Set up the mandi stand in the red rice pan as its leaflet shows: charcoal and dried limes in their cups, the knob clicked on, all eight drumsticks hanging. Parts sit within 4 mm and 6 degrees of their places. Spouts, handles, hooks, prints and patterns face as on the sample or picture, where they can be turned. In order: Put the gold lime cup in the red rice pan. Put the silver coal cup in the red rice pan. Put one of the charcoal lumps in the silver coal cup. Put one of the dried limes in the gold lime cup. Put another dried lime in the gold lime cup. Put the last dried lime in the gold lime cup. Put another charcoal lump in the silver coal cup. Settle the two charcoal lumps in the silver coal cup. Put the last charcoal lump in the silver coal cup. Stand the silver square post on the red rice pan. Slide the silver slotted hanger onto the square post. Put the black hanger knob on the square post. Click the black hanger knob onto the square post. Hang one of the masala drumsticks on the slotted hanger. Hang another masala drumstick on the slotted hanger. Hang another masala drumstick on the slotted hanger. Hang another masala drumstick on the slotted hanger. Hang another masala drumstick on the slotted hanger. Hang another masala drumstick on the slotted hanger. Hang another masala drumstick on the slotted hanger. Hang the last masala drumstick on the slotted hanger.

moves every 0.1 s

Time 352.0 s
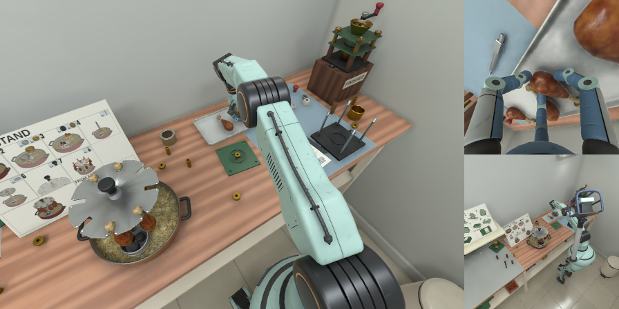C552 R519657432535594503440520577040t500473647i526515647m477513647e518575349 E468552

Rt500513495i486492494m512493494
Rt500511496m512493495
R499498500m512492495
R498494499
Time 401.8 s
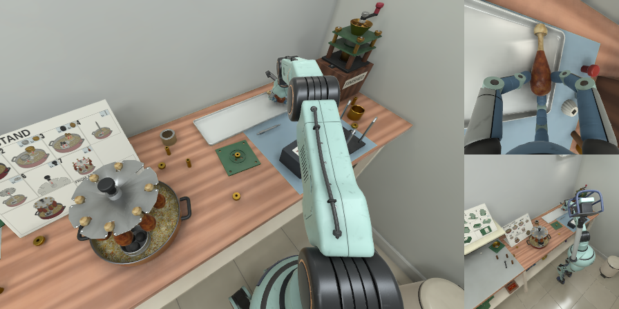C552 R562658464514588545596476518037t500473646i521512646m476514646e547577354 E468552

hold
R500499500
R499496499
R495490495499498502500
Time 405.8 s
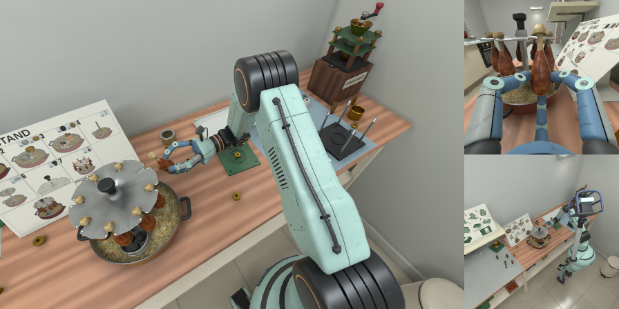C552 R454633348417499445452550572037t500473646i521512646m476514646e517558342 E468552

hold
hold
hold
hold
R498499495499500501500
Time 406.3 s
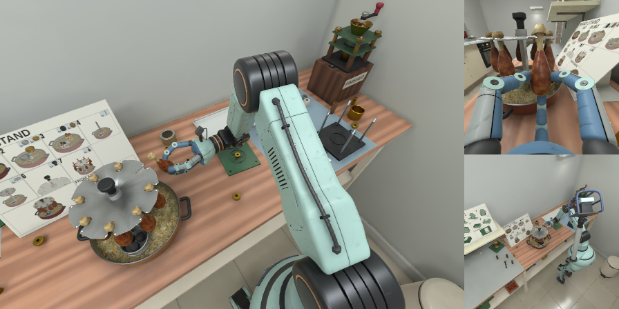C552 R454633347417499445452550572037t500473646i521512646m476514646e516558342 E468552

R495498491
R494498489499500500500
R494499489499500500500
R494500489
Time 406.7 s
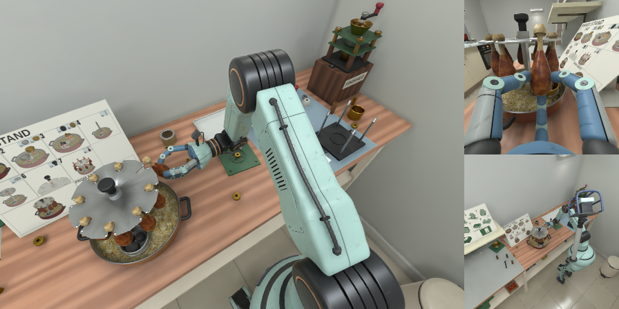C552 R451633343417497445451551571037t500473646i521512646m476514646e514557341 E468552

R493500488
R493500489
R494501491
R496502493
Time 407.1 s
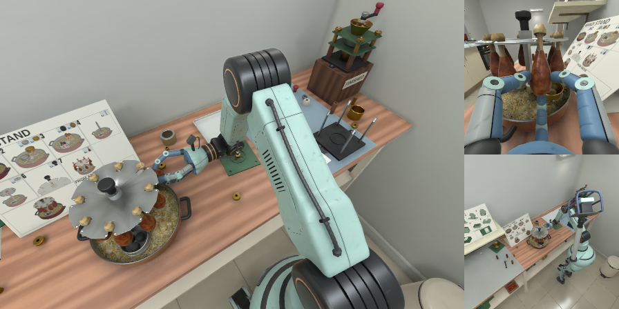C552 R448633338417497445451551571037t500473646i521512646m476514646e512556339 E468552

R497502494
R498503497
R499504499
hold
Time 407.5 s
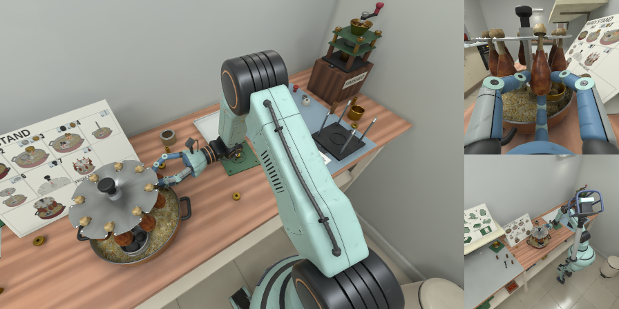C552 R447634337417497445451551571037t500473646i521512646m476514646e511556339 E468552

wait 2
Rt500507498i492495497m508495497
Rt500501500i499500500m501500500
Rt500498500i502501500m498501500
Rt500496500i504502500m497502500
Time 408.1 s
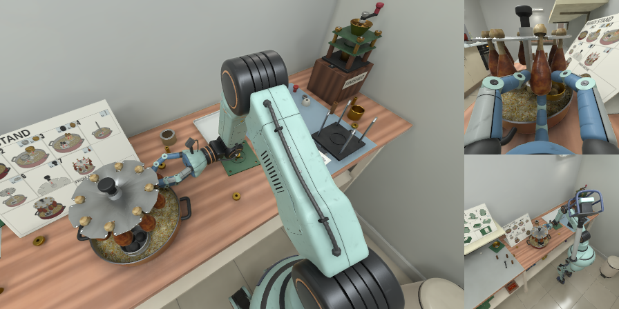C552 R447634337417497445451551571041t500471647i523514647m475515647e511557339 E468552

Rt500494500i508504500m495503500
Rt500494500i507504500m495503500
Rt500497500
Rm499500500
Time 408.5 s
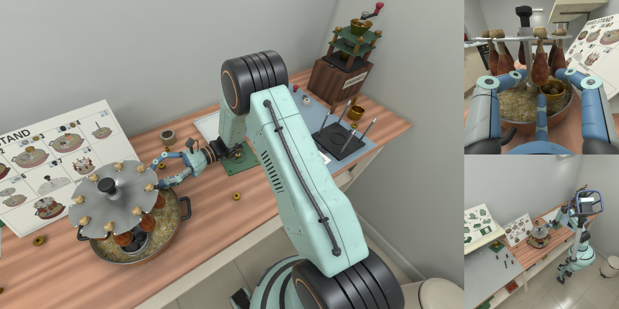C552 R447634337417497445451551571054t500465647i530517647m470518647e511557339 E468552

hold
hold
hold
hold
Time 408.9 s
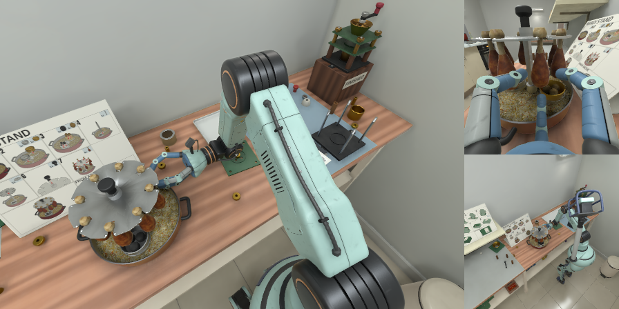C552 R447634337417497445451551571054t500465647i530517647m470517647e511556339 E468552

hold
hold
hold
hold
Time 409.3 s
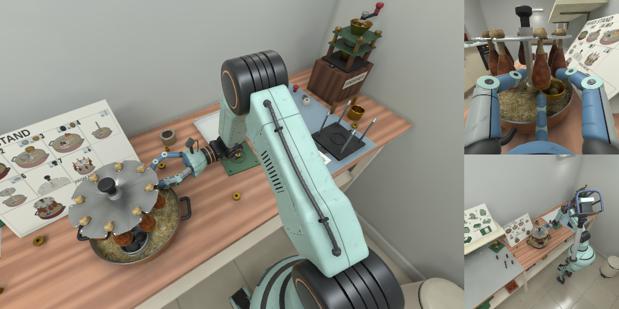C552 R447634337417497445451551571054t500465647i530517647m470517647e511557339 E468552

hold
hold
hold
hold
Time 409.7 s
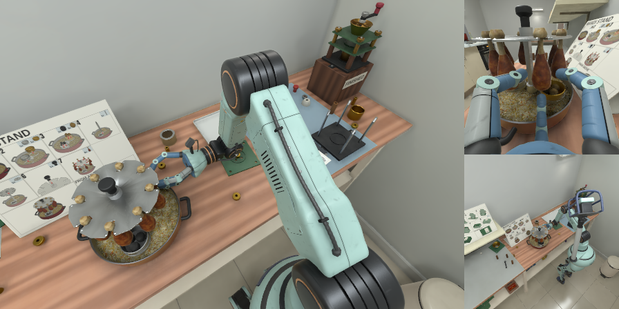C552 R447634337417497445451551571054t500465647i530517647m470517647e511557339 E468552

hold
hold
hold
hold
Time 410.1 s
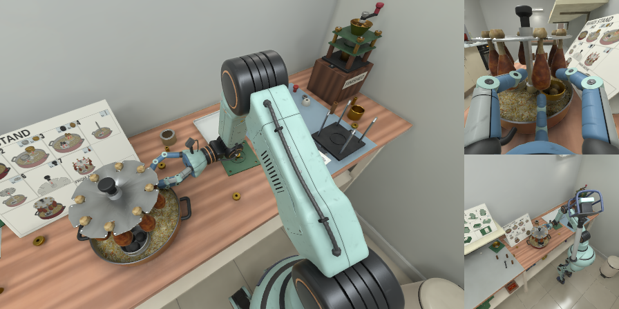C552 R447634337417497445451551571054t500465647i530517647m470517647e511557339 E468552

hold
hold
hold
hold
R506499504
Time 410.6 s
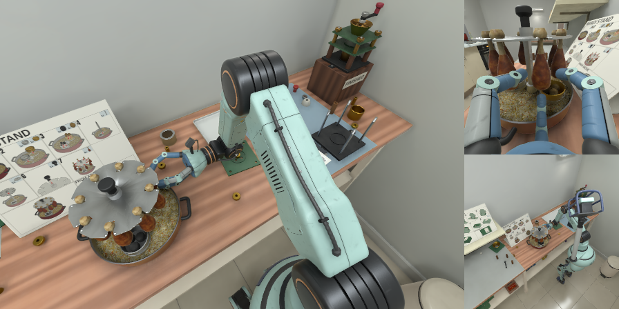C552 R448634337417497445451551571054t500465647i530517647m470517647e511557339 E468552

R512498508
R518494512
R523490516
R522488517
